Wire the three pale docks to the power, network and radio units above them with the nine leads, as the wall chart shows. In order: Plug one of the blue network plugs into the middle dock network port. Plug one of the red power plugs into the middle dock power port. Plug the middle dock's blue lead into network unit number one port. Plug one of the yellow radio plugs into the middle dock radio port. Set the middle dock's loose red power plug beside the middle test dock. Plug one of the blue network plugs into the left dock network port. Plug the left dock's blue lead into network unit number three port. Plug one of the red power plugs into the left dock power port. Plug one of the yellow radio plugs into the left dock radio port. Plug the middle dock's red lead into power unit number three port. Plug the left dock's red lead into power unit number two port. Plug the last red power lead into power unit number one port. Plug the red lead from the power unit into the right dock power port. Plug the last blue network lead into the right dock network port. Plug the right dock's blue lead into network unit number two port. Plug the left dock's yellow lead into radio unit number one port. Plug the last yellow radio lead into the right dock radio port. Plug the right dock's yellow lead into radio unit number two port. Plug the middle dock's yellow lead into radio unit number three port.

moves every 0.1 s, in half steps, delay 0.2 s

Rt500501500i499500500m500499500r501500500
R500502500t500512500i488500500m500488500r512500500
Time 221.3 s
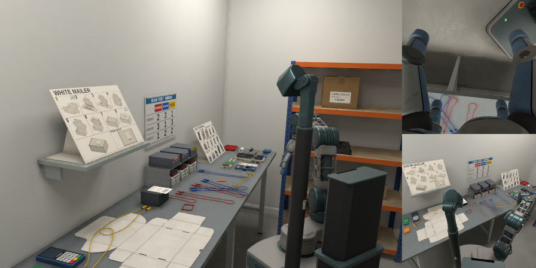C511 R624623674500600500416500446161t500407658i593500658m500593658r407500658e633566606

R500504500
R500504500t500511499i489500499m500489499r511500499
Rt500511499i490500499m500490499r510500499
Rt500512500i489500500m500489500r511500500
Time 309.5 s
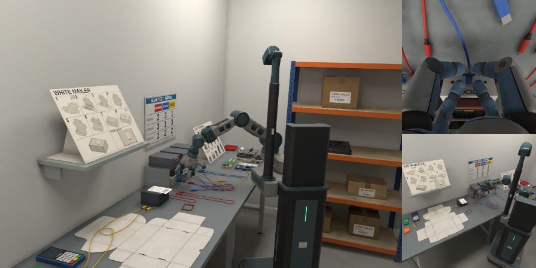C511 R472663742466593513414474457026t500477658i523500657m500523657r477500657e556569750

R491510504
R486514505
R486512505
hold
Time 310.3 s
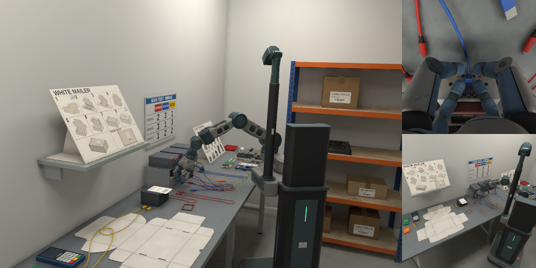C511 R470666743466593513414474456026t500477658i523500657m500523657r477500657e553572750

Rt500505500i496500500m500496500r505500500
R500500500t500505500i496500500m500495500r499500500
Rt500505500i496500500m500500501r499500500
Rt500506500i496500501m500501500
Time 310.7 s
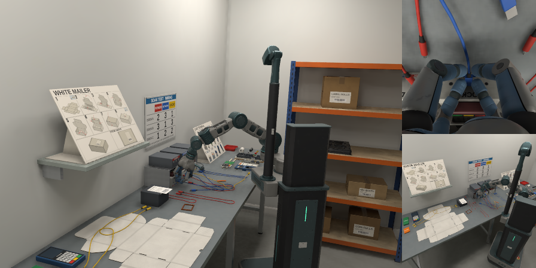C511 R470666743466593513414474457018t500483658i519500657m500519658r480500658e553572750

Rt500501499i496500500
Rt500500499i495500500
Ri494500500
Rt500508497i491500495m500491496r509500496
Rm500490496r510500496
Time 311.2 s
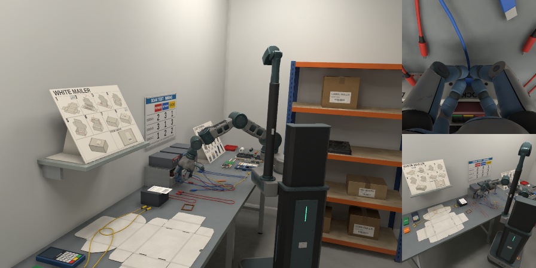C511 R470666743466593513414474456016t500485658i515500658m500520658r479500658e553572750

Rm500492497r508500497
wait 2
R498500501
R498498501
R498496501
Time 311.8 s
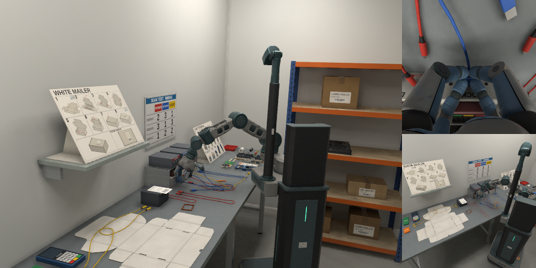C511 R470666743466593513414474456011t500487658i513500657m500516657r483500656e553572750

hold
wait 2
R500498500
hold
R496498501
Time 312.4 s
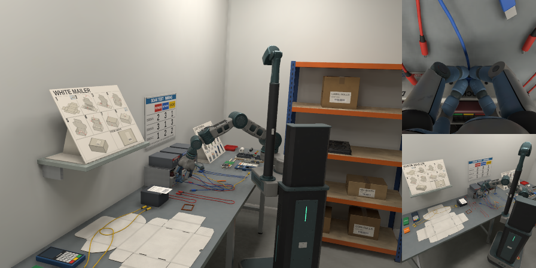C511 R470665743466593513414474456010t500487658i513500657m500515656r484500656e554571750

R492498503
R486498505
R482498505t500507497i491500496m500494497r506500497
R479498508t500508496i490500495m500493496r507500496
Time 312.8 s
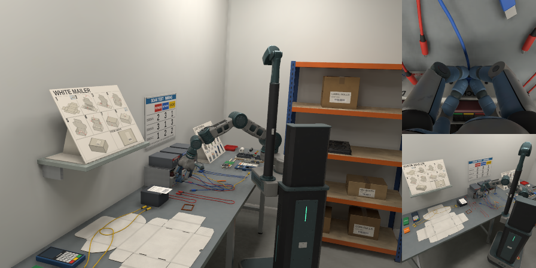C511 R470665743466593513414475456009t500487658i513500657m500515656r484500656e553572750

R483500507t500506497i493500497m500496498r503500498
R481500508i495500497m500498499
Rr501500500
hold
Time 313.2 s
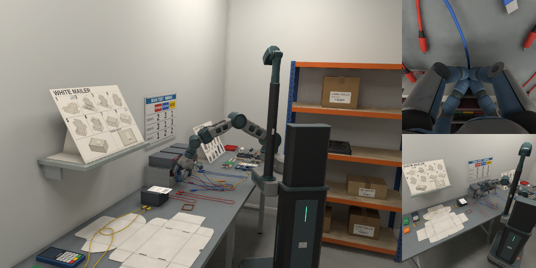C511 R468665744467594513414475456005t500488657i511500656m500512654r488500654e552572750

hold
Rt500504498i495500498m500499500r500500499
Rt500499499i502500500m500504501r496500501
Rt500492500i508500501m500508502r492500502
Rt500491500i510500501m500509502r491500503
Rt500492500i510500501m500510503r489500504
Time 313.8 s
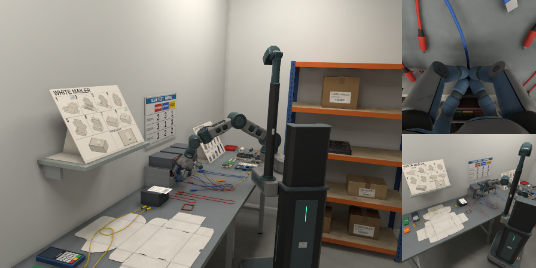C511 R468665744467594512413475456010t500485657i513500656m500514655r487500654e551572750

Rt500496500i505500501m500512504r487500504
Rt500499500m500514504r486500504
Rm500515504r485500505
R490498507t500501500m500515504r484500505
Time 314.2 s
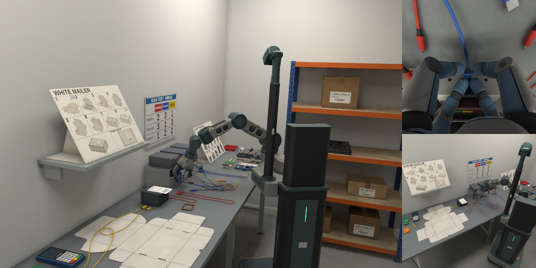C511 R468665743465593513414474456020t500477657i523500657m500515655r485500655e552572750

R498496504m500515505r484500505
R504494502m500515505r484500505
R512494499r486500504
R515494497
